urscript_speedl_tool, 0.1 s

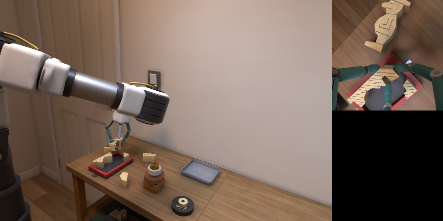R -230 511 963, -20 97 13, 93 23 -29, 32, tips 0 -23 199, 19 10 199, -20 11 200. Base. Camera 1394, 1 31 95, 100 -4 0

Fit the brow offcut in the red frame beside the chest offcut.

speedl(in_tool([0.000, 0.000, 0.000, 0.00, 0.00, 0.00]), a=5)
rq_move(230)
set_thumb([0.000, 0.000, 0.000])
set_index([0.000, 0.000, 0.000])
set_middle([0.000, 0.000, 0.000])
set_base([0.000, 0.000, 0.00])
